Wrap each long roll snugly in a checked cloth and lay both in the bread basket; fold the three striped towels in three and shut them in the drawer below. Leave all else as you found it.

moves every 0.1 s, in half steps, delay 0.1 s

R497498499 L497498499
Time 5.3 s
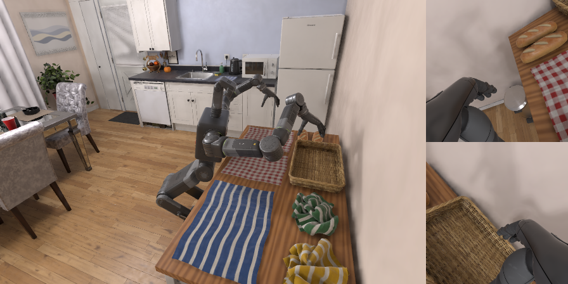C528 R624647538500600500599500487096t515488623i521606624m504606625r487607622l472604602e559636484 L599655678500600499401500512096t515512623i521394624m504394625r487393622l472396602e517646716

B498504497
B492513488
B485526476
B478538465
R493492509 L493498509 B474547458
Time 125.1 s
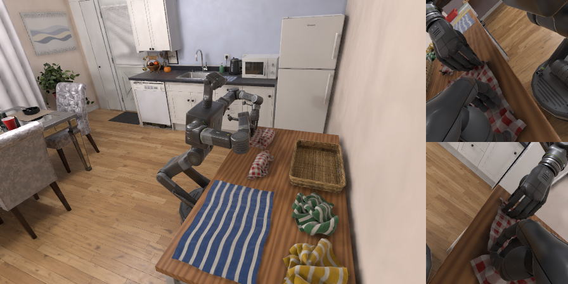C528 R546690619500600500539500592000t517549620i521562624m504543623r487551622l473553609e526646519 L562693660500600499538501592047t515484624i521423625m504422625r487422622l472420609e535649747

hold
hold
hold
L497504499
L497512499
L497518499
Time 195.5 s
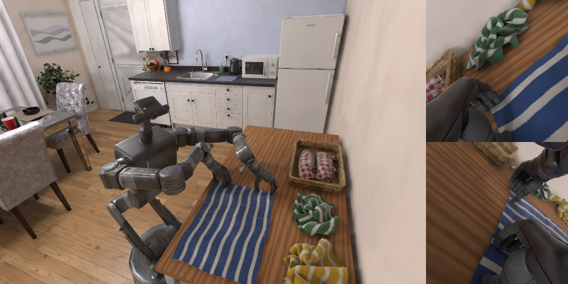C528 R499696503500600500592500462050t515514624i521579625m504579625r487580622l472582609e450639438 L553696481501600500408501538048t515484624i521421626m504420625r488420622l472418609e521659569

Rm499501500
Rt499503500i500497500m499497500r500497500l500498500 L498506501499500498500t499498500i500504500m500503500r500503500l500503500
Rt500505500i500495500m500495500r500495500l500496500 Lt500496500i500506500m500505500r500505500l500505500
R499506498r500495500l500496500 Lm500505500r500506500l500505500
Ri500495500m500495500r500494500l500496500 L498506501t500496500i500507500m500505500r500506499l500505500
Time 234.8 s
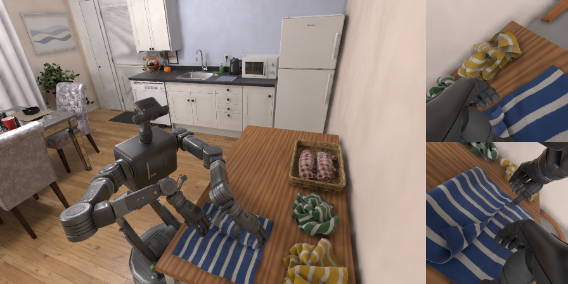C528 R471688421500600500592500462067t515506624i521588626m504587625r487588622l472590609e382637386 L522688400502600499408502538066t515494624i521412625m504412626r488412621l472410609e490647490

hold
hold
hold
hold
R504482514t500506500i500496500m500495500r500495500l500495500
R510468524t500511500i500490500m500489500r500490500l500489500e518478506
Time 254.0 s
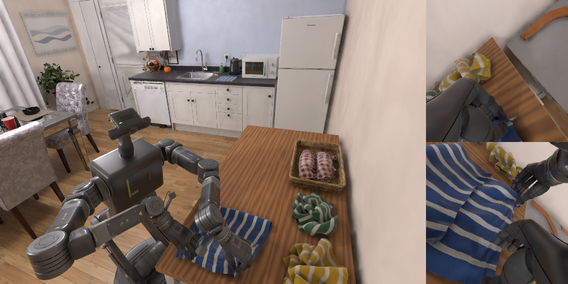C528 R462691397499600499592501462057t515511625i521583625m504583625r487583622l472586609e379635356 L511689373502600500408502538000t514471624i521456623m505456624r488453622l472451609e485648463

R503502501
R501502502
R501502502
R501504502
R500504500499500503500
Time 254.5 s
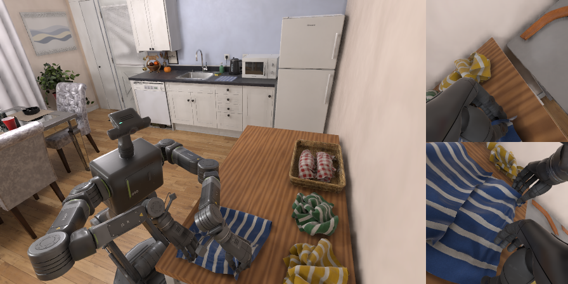C528 R462692397499600499592500462058t515511625i521583625m504583625r487584622l472586609e380635355 L511689373502600500408502538000t514471624i521456623m505456624r488453622l472451609e485648463

R500504500
R503502501
R503502501
R501500502
hold
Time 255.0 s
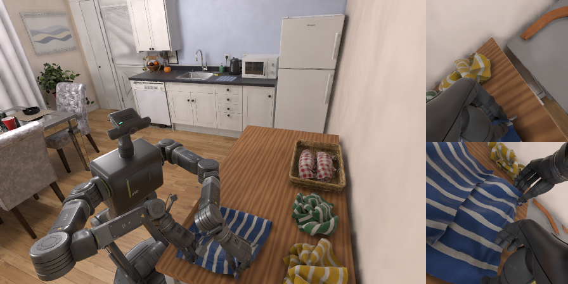C528 R463693397498600499592501462058t515511625i521583625m504583625r487584622l472586609e380636356 L511689373502600500408502538000t514471624i521456623m505456624r488453622l472451609e485648463

hold
R506502498
R509504492
R508504494
R504500498
hold
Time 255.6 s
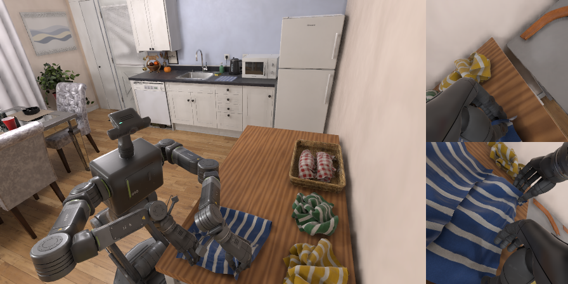C528 R464694395498600499592502462058t515511625i521583625m504584625r487584622l472586609e381637355 L511689373502600500408502538000t514471624i521456623m505456624r488453622l472451609e485648463

hold
R499504503
R501510502
R501516502
R501514502
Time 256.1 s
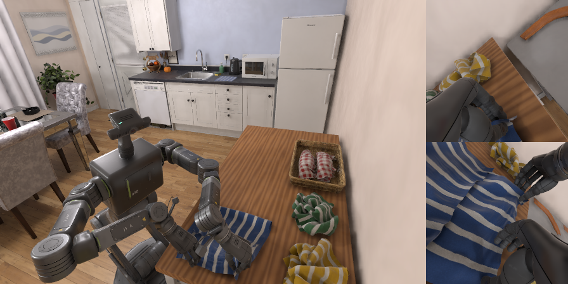C528 R464696395498600499592501462058t515510625i521583625m504583625r487584622l472586609e381638355 L511689373502600500408502538000t514471624i521456623m505456624r488453622l472451609e485648463

R499510503
Rt500500499
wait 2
Rm500502501
Rt500506500i500495500m500496500r500495500l500496500
hold
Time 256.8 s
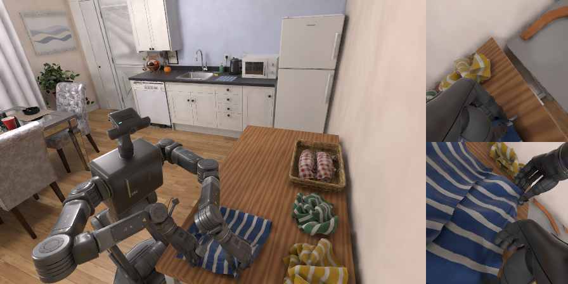C528 R464696395499600498592500462058t515510624i521583625m504582625r487584622l472586609e381638355 L511689373502600500408502538000t514471624i521456623m505456624r488453622l472451609e484649463

Ri500495500m500495500r500495500l500496500
Rt500505500i500495500m500496500r500495500l500496500
Rt500505500i500495500m500496500r500495500l500496500
Rm500496500r500495500l500496500
Rt500504500i500495500m500496500r500495500l500496500
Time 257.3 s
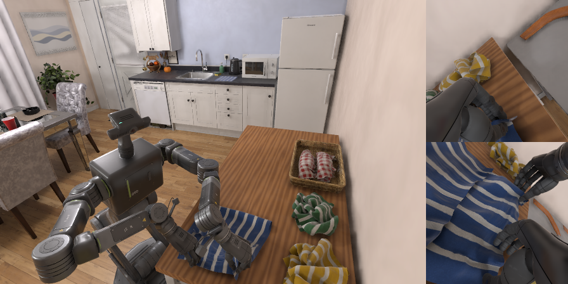C528 R465696395499600498592500462047t515515624i521579625m504577625r487575622l472578610e381638355 L511689373502600500408502538000t514471624i521456623m505456624r488453622l472451609e484649463

Rt500504500m500496500r500495500l500496500
Rt500504500m500496500r500495500l500496500
Rt500504500i500496500m500496500r500495500l500496500
Rt500505500i500496500m500496500r500495500l500495500
Ri500496500m500495500r500495500l500495500
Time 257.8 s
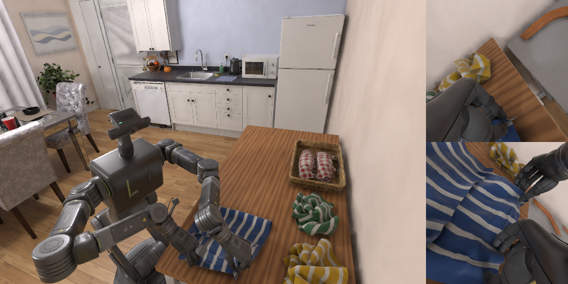C528 R465696395499600498592500462041t515518624i520577625m504573625r487567622l472572610e381638355 L511689373502600500408502538000t514471624i521456623m505456624r488453622l472451609e484649463

Rt500505500i501495500r500495500l500494500
Rm500495500r500495500l500494500
Rt500505500i500495500m500495500r500495500l501494500
Rt500505500i500495500m500495500r500495500l501494500
Rt500505500i500495500m500499500r500495500l500494500
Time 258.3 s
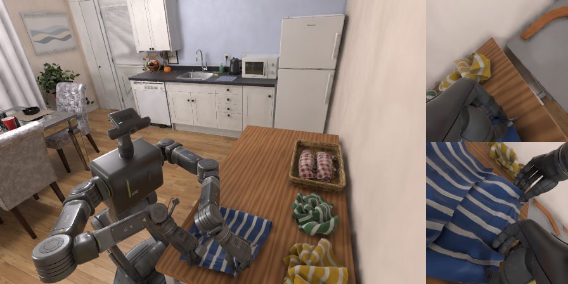C528 R465696395499600498592500462033t515523624i521574625m504570626r487560622l472563610e381638355 L510689373501600500408502538000t514471624i521456623m505456624r488453622l472451609e484649463

R494510502t500505500i500494500r500494500l500494500
Rt500505500i500494500r500494500l500494500
Rt500505500i500498500r500494500l500494500
Rt500505500r500494500l500494500
Rt500505500r500495500l500495499
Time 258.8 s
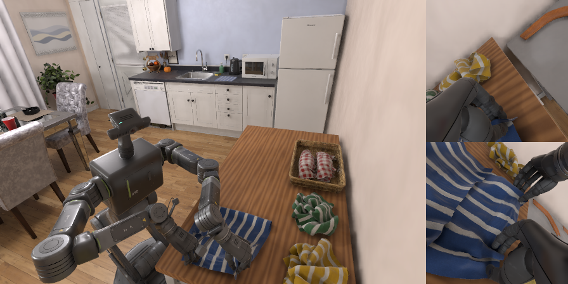C528 R465696395500600498592500462026t515530624i521573626m504570626r487551622l472553610e381638355 L511689373501600500408502538000t514471624i521456623m505456624r488453622l472451609e484649463

Rt500505500
Rt500505500
Rt500506500
Rt500506500
Rt500506499
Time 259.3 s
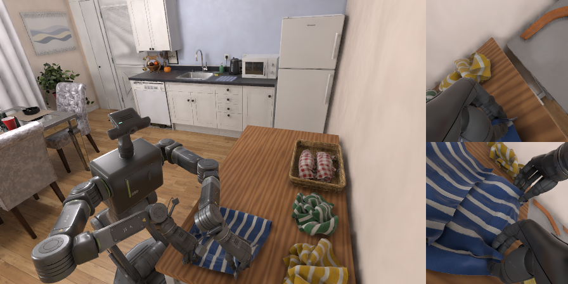C528 R465696395500600498592500462020t515537625i521574626m504570626r487547622l472549609e381638355 L511689373502600500408502538000t514471624i521456623m505456624r488453622l472451609e484649463

Rt500506499
Rt500506500
hold
Rt500504500
Ri500496499m500498499r500509500l499505501
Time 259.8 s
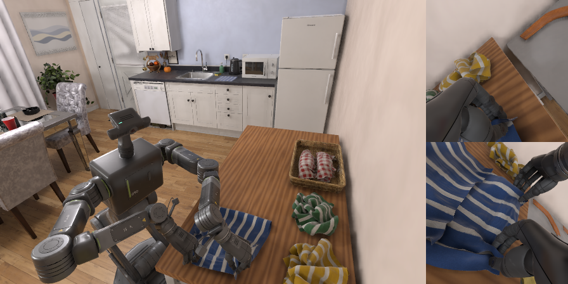C528 R465696395500600498592500462013t515543625i521574626m504570626r487547622l472549609e381638355 L510689373502600500408502538000t514471624i521456623m505456624r488453622l472451609e484649463

Rt501508496i500492498m500496498r500517500l500517500
Rt502514494i499489498m500494499
Rt502515493i499488498m500494499l501511500
hold
Rt501507496
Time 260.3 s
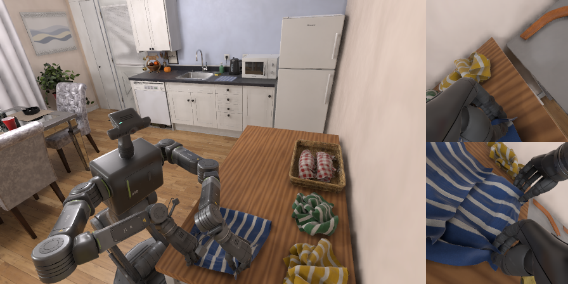C528 R465696395500600498592500462001t516553621i521571625m504568625r487563622l472566609e381638355 L510689373501600500408502538000t514471624i521456623m505456624r488453622l472451609e484649463

hold
hold
Rt501507497
hold
hold
L502498504
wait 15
R493498505
R493484505502500504500 Le500492500
R495468509503500501500e497480503 L502494504
R496454510 L504490505
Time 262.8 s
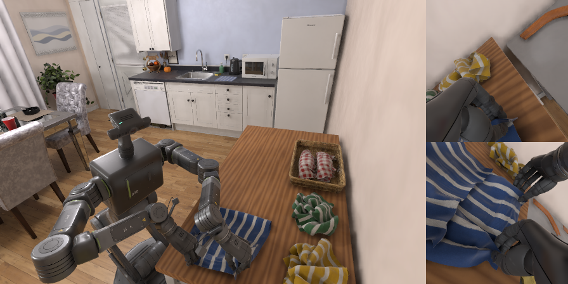C528 R464695395499600499592501462000t516553621i520569625m503568625r487564622l472566609e380637355 L510689373501600500408501538000t514471624i521456623m505456624r488453622l472451609e485647463

R496450515502500499500 L504484509
R499452518 L506478515e506484508
R503454523 L511468521
R505454528 L515458530
R506460534 L518458538
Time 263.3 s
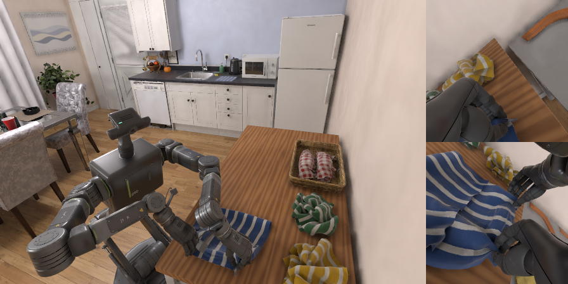C528 R465683398500600500592500462001t516553621i520569625m503568625r487564622l472566609e381630357 L512684376502600499408502538000t514471624i521456623m505456624r488453622l472451609e487644466

R509464537 L522458541
R512468538 L522462541
R513470540 L521466543
R513472545 L521472543
R513476547e534472524 L521476545
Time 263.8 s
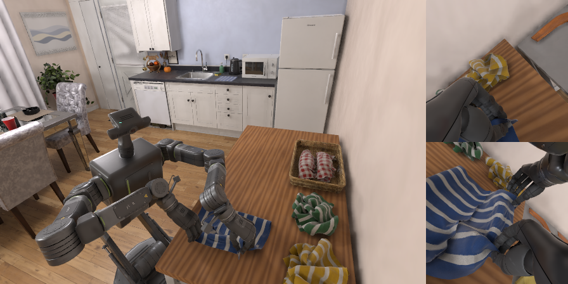C528 R468675406500600500592500462001t516553621i520570625m503569626r487564622l472566609e389625361 L516675385501600499408502538001t514472624i521456623m505456624r488453622l472451609e494640475

R514484548e537476526 L522482547
R516490548 L523488549
R517496549 L523494549
R514500548 L523500549
R515502550 L525500548
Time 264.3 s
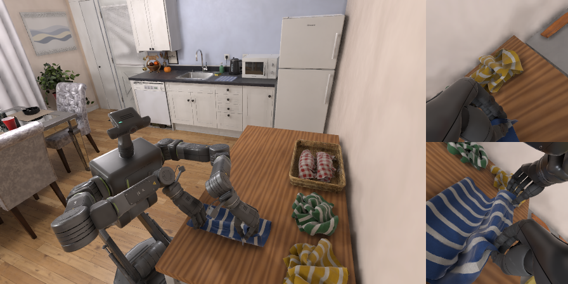C528 R473672417500600500592500462001t516553621i520570625m503569626r487564622l472566609e398621368 L521672396501600499408502538001t514472624i521456623m505457623r488454622l472451609e500640486

R515502550m501495498 L523500549
R515502550 L522500547
R513504547 L522502547
R513508547 L521508545
R513514547e535496531 L521514545
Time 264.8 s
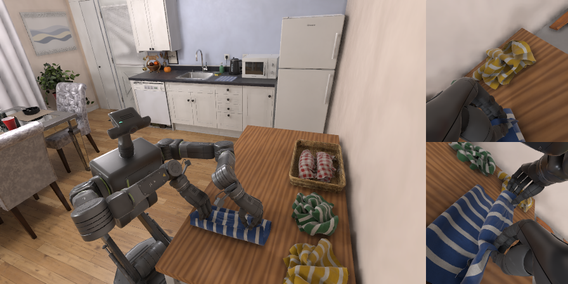C528 R477673429499600500592500462001t516554621i520570625m504570626r487564622l472566609e408620375 L526673407501600499408502538001t515472624i521456623m505457623r488454622l472451609e505642496

R514520544 L521520543
R512526543 L520522542
R510528539 L518524538t502482495
R509530537 L518528536
R508534534 L516532532
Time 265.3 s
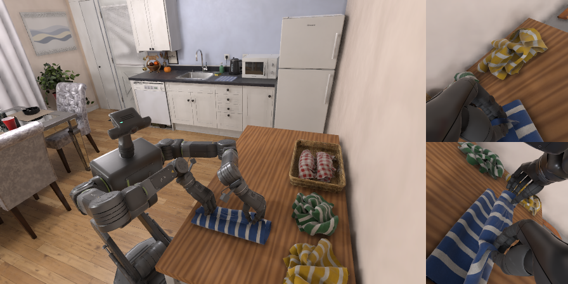C528 R481679438500600500592500462001t516554621i520570625m504570626r487564622l472566609e416622382 L531679417501600499408501538001t515473624i521456623m505457623r488454622l472451609e508647506

R506536530 L514534529
R505536526 L513536525e505514528
R502536521 L511534521
R499532518 L509528516
R497524512 L507520510
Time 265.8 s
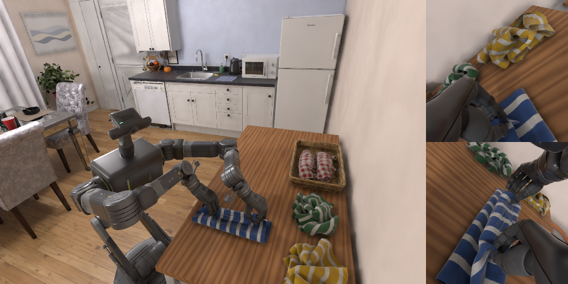C528 R484688444499600500592500462001t516554621i520570625m504570626r487564622l472566609e422626386 L534688424501600499408501538001t515473624i521456623m505457623r488454622l472451609e509651513

R495514509 L502512506
hold
R494500502
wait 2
R493484499e494484501 L499482498
R491468495e488476497 L498464494
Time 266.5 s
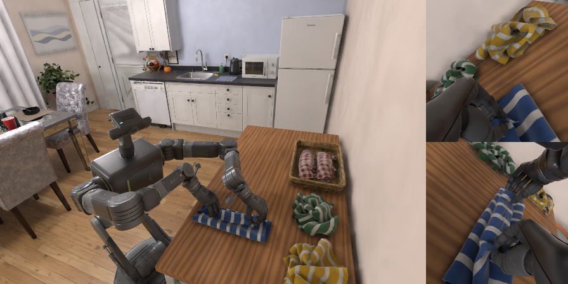C528 R484690446500600500592500462001t517554621i520570625m504570626r487564622l472566609e422627387 L534690425501600500408501538001t515473624i521456623m505457623r488454622l472451609e509651514

R489450489 L493446488
R485448485 L488444483
R484444478 L488442477
R484448472 L486446471
R480450467 L482450462
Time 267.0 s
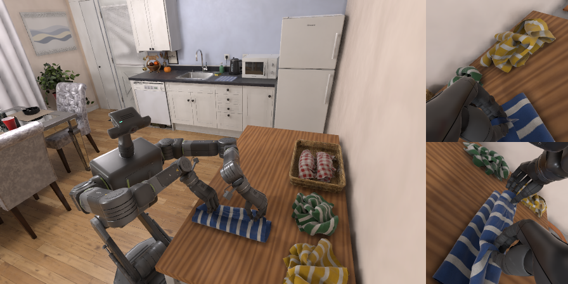C528 R483678442500600500592500462001t516554621i520570625m504570626r487564622l472566609e417620383 L532678421501600499408501538001t515473624i521456623m505457623r488454622l472451609e508645508

R476454460 L479452457
R474460455 L476458449
R474468450 L475466447
R474478448 L475478446
R474490448e455498467 L475488446
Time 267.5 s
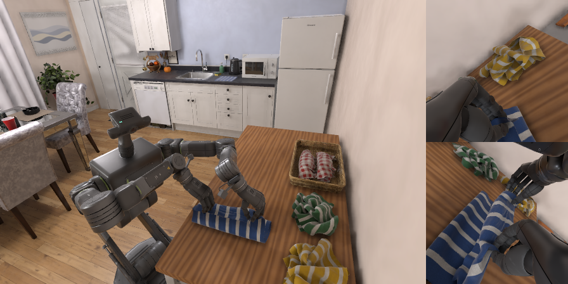C528 R478669431500600500592500462001t516554621i520570625m504570626r487564622l472566609e407618375 L527669410501600500408501538001t515472624i521456623m505457623r488454622l472451609e504640495

R472500449e455504465 L474496444e477488447
R471504447 L473502442
R472506445 L473504442
R473510446 L473510442
R474514448 L475514446
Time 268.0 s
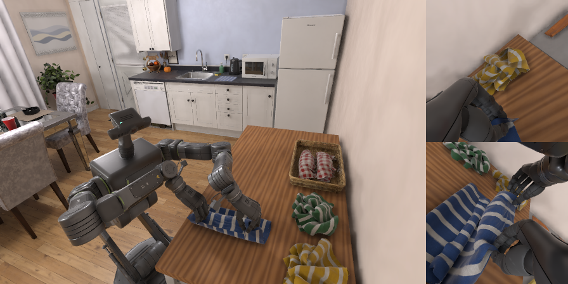C528 R472669417500600500592500462001t516554621i520570625m504570625r487564622l472566609e396621366 L521669395501600500408501538001t515472624i521456624m505457623r488454622l472451609e498639482

R475518452 L476516449
R477524456 L478524453
R478530459 L479530455
R480536463 L481536460
R484538468e471520484 L483534466
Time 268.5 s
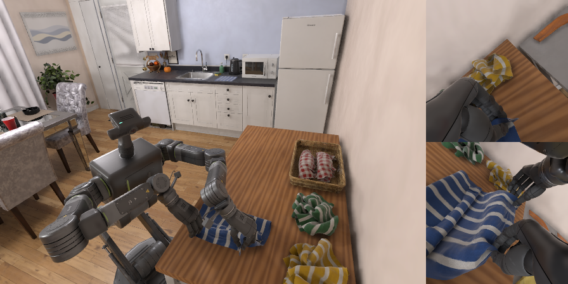C528 R467675405500600500592500462001t516554621i520570625m504570625r487564622l472566609e386627359 L515675383501600500408501538000t515472624i521456624m505457623r488454622l472451609e491642471

R486532478 L487532475
R489524485 L492524482
R492514492 L496512491
hold
hold
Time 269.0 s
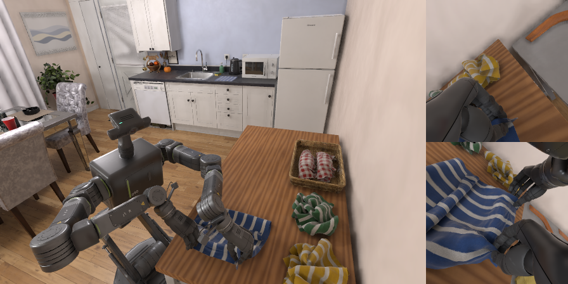C528 R465681400500600500592501462001t516554621i520570625m504570625r487564622l472566609e382630357 L513682377501600500408501538000t515472624i521456624m505457623r488454622l472451609e488645466

R498500505
hold
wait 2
R502480514 L507480517
R507458527 L512458532e519476524
R516436543 L520434548
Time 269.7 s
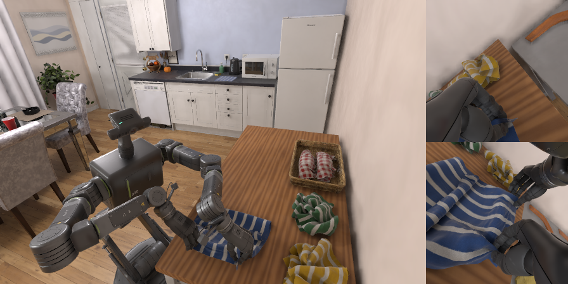C528 R465680401500600500592501462001t516554621i520570625m504570625r487564622l472566609e384628359 L513680378501600500408501538000t515472624i521456624m505457623r488454622l472451609e489643469

R518424553 L524422557
R519416555 L527416563
R519416555e538450538 L525414563
R520416557e538448543 L524414561
R521416559e537448547 L524414561
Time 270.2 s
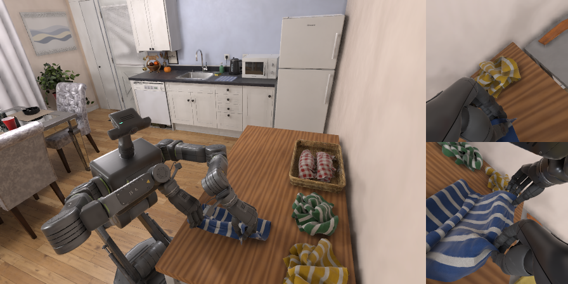C528 R470661413499600500592501462001t516554621i520570625m504570625r487564622l472566609e393617367 L519661392502600499408502538000t515472624i521456624m505457623r488454622l472451609e496634480

R521416559e538454549 L525416563
R521416559e535454552 L525414563
R521416559e532454554 L524414561
R521418559e532454560 L524416561
R518422558 L522422558
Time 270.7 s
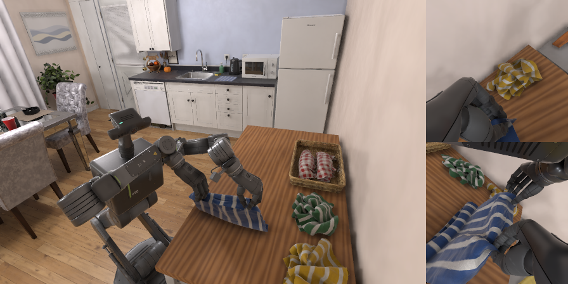C528 R476641426499600500592501462001t516554621i520569625m504570625r487564622l472566609e401605380 L525641406501600499408502538000t515472624i521456624m505457623r488453622l472451609e498624490

R516430552 L520428552
R514444542 L515442541
R509456531 L512456532
R503474518 L505474517
hold
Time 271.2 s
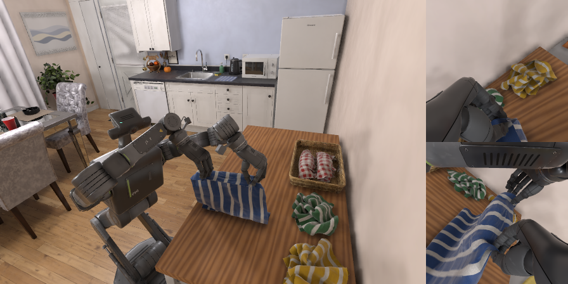C528 R481627437499600500592501462001t516554621i520570625m504570625r487564622l472566609e406599390 L529628417501600499408501538000t515472624i521456624m505457623r488454622l472451609e498619495

hold
hold
hold
R494496502 L497494503
R494488502e506502499 L497486503e497496497
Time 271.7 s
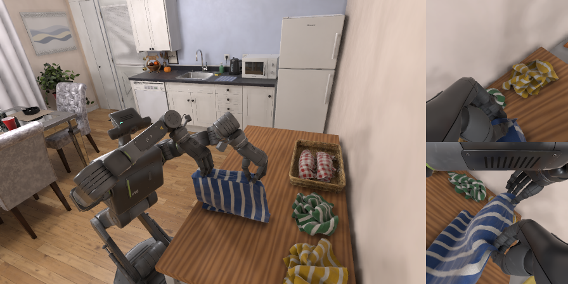C528 R481627437499600500592501462001t516554621i520570625m504570625r487564622l472566609e406599390 L529627417501600499408501538000t515472624i521456624m505457623r488454622l472451609e498619495

R493474503e513500499 L495472504e494492492
R493460503e513492501 L494456502499500498500e490482487
R493450503499500498500e512484503 L494446502e485472485
R493442503e512478508 L496440502e480464483
R494442502e508474509 L498442501e480460484
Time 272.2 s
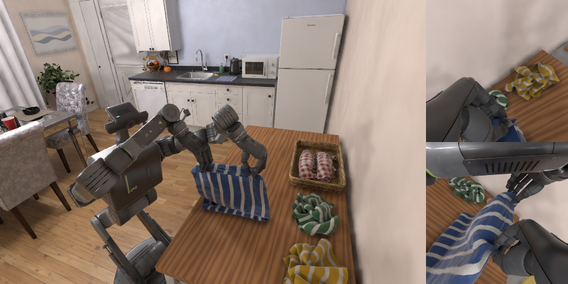C528 R480618438500600500592500462001t516554621i520570625m504570625r487564622l472566609e408596391 L529618418502600499408502538000t515472624i521456624m505457623r488453622l472451609e495613492

R497450499e506474508 L498450501e482462488
R497460499e505476507 L499460498e485468491
R498460501e505474507 L499460498e485466491
R498456501e503470507 L499456498e485464491
R497454499e503470507 L500454500e485462491
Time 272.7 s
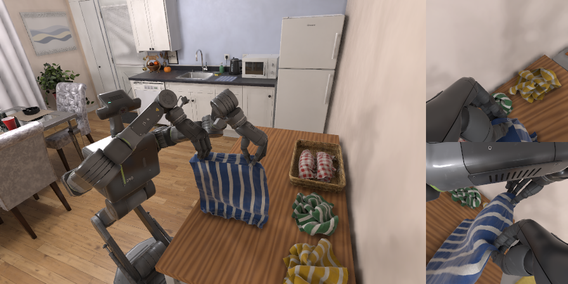C528 R480606438500600500592500462001t516554621i520569625m504570625r487564622l472566609e409588393 L529606418502600499408502538000t515472624i521456624m505457623r488453622l472451609e490603489

R496458500e504474505 L500460500e488464492
R497458499e505472507 L499458498e486462493
R498458501e505472507 L499458498e487462490
R497458499501500502500e507474506 L500456500e487462490
R497458499e509474505 L500458500e487464490
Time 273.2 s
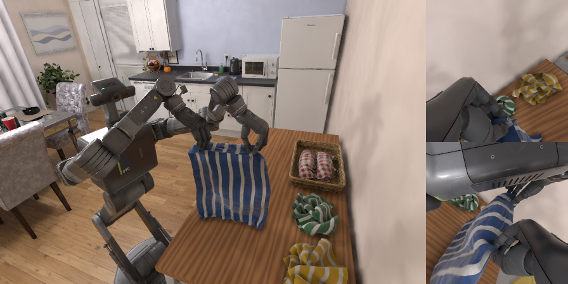C528 R480595438500600500592500462001t516554621i520569625m504570625r487564622l472566609e410581394 L529595417502600499408502538000t515472624i521456624m505457623r488453622l472451609e487594488

R497458499e509476507 L500458500e489462489
R498462501e511482506 L499462498500500500500e489468489
R498472501e512490503 L500472500e493478490
R498484501e513502501 Le498492490
Re508508499
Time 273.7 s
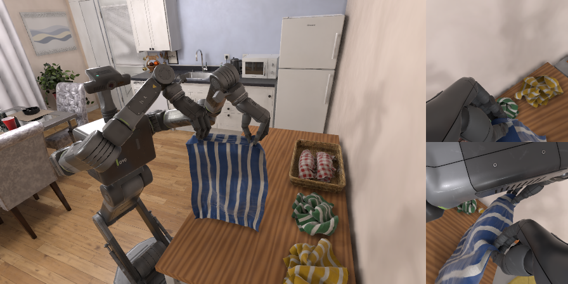C528 R481587437500600500592500462001t516554621i520569625m504570625r487564622l472566609e412577395 L529587417501600499408501538000t515472624i521456624m505457623r488453622l472451609e485587486

R496500500
L498496501
hold
hold
hold
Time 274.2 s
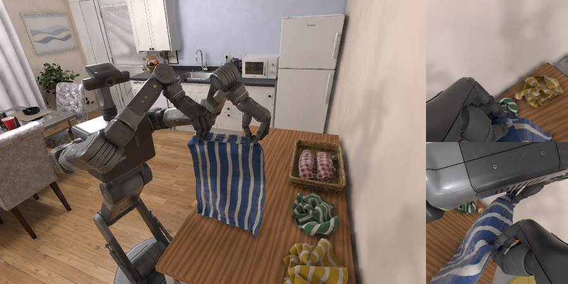C528 R481587437499600500592501462001t516554621i520569625m504570625r487564622l472566609e413578395 L529587417501600499408501538000t515472624i521456624m505457623r488453622l472451609e485587485

R497480508e498482510 L501478506
R499462513e491458519 L503462512
R500450520e485444526 L503450516
R497450519e484444529 L501450517
R499452518e485448530 L501448517
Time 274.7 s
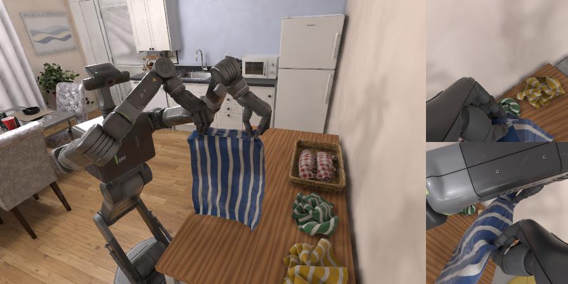C528 R481581439499600500592501462001t516554621i520570625m504570625r487564622l472566609e410569400 L530581419501600499408501538000t515472624i521456624m505457623r488453622l472451609e483581485

R498454516e485452530 L502452514
R498470512e492470521 L501468508
Re496486510
R496496502
R496496500
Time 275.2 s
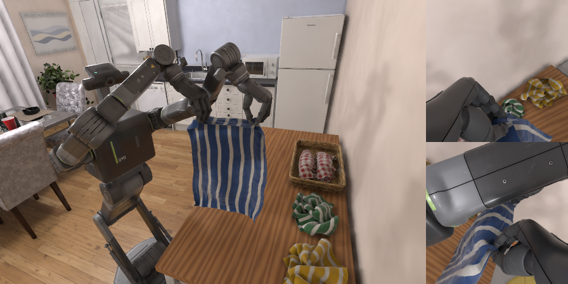C528 R482574442499600500592501462001t517554621i520570625m504570625r487564622l472566609e408562404 L531574421501600499408501538001t515472624i521456624m505457623r488453622l472451609e480576485

hold
hold
hold
hold
hold
